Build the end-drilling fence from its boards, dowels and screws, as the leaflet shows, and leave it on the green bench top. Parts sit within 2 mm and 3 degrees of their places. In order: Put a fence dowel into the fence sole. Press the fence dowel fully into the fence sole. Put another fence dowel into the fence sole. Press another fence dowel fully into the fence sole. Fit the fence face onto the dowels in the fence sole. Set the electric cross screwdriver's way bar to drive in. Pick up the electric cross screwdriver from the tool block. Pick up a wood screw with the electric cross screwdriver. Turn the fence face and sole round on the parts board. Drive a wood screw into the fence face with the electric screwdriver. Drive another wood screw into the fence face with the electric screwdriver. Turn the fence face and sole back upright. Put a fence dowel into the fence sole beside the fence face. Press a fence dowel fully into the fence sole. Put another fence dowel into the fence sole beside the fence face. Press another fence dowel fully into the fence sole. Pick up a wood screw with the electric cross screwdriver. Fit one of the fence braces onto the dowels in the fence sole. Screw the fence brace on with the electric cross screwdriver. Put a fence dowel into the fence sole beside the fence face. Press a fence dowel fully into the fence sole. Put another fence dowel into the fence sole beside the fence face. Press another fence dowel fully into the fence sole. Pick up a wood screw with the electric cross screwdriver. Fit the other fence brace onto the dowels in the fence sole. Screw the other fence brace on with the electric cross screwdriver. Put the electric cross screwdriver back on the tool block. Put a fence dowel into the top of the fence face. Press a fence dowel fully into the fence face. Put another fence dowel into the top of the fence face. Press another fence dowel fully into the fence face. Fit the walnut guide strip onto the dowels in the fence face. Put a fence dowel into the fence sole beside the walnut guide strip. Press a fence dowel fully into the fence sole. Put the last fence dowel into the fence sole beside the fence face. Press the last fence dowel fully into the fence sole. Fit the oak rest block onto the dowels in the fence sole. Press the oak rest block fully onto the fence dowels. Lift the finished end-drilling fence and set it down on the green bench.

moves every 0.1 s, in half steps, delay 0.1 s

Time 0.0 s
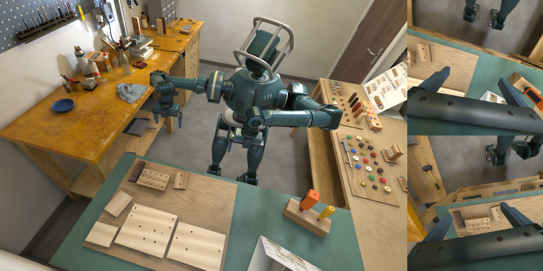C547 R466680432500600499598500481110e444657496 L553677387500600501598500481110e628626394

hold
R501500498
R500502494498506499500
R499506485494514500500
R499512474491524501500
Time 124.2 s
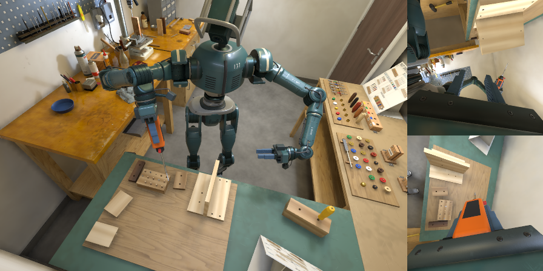C547 R467632365521589458514455412042e410621435 L575693398401512505490462408044e651649459

L468510501549490529500
L468512501551490530500
L468512501551492530500
L470510499551492530500
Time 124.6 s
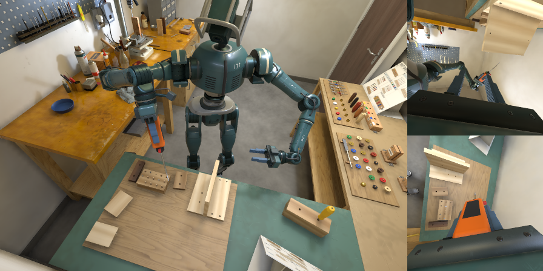C547 R467632365521589458514455412042e410621435 L568695398401489498502499400044e646658457

L471510498551492530500e482532497
L471512498551494530500
L471514498551494530500
L473514498551494530500
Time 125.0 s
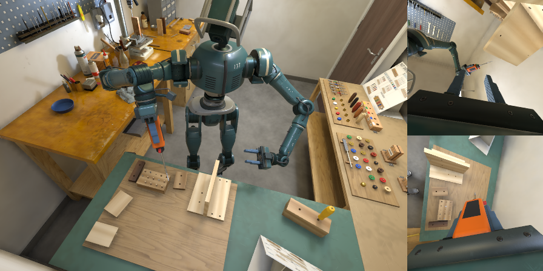C547 R467632365521589458514455412042e410621435 L561698398406470485502538407044e642665457

L473514498550496532500
L473516498550496532500
L474518496550496532500
L474516496549498534500
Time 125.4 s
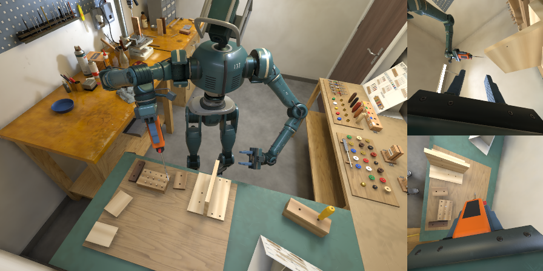C547 R467632365521589458514455412042e410621435 L556701398415458468493569428044e638673459

L474518496549498534500
L474520496549498534500e477528509
L475520497549498536500e477526509
L475520497547498535500
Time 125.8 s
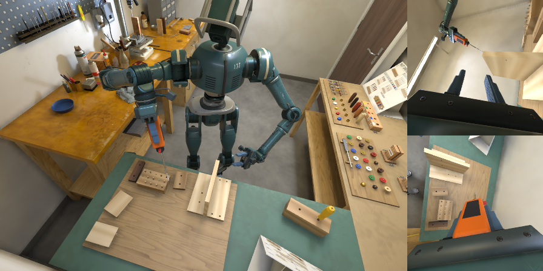C547 R467632365521589458514455412042e410620435 L550705397427453450473587458044e633680461

L476522495547498535500
L475522497547498535500
L475522497546498537500
L475524497545496539500
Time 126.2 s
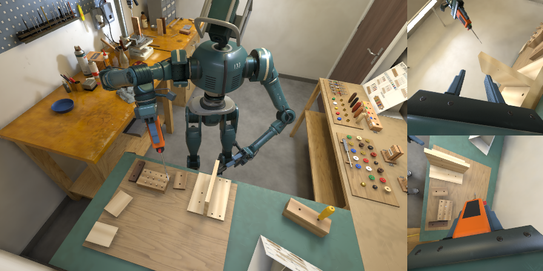C547 R467632365521589458514455412042e410620435 L544710396440456433450586488044e628686464

L475524497545496539500
L477524498545496539500e475522514
L477526498545496540500e474520512
L477526500542496542500
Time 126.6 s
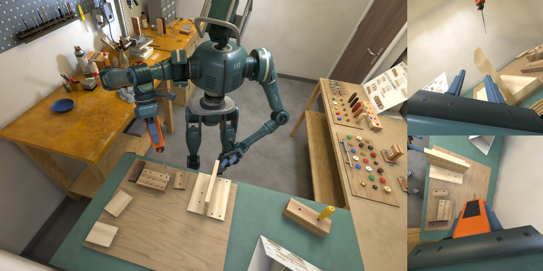C547 R467632365521589458514455412042e410620435 L539715395454467418427567513044e622692468

L475526499542494542500
L475528499542494542500
L477528500539492543500
L476528502539492543500
